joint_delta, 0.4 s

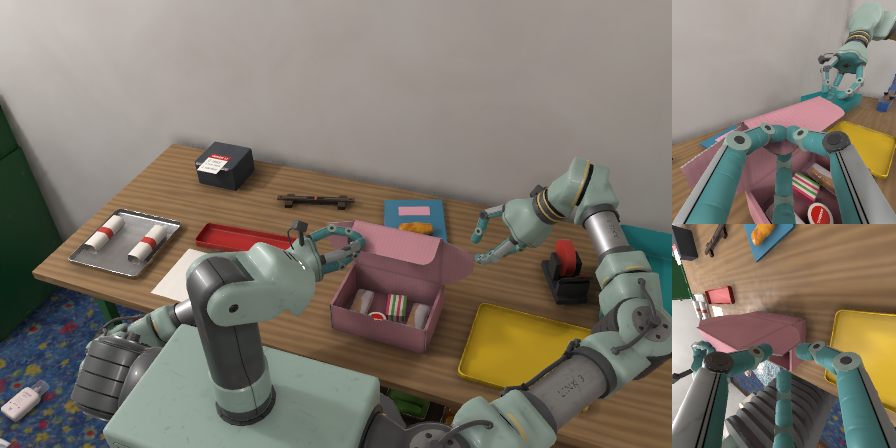R joints 85 39 -69 69 -99 103 -59, 601 -184 194, 2 62 -78, -53 -66 -53, 32, tips 0 -24 147, 21 12 146, -21 12 146. L joints 32 38 -40 124 -163 32 -41, 550 57 191, 72 -70 1, -61 -62 50, 1, tips 0 10 145, 7 0 144, -8 -5 145. Torso joints 283. Base. Camera -327 -280 1017, 71 31 -64, 36 -93 -5

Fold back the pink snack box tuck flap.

R494492499498497491497501t500500500i500500500m500500500 L436463531442539361397505t500507501i506493501m496497500 B500500500
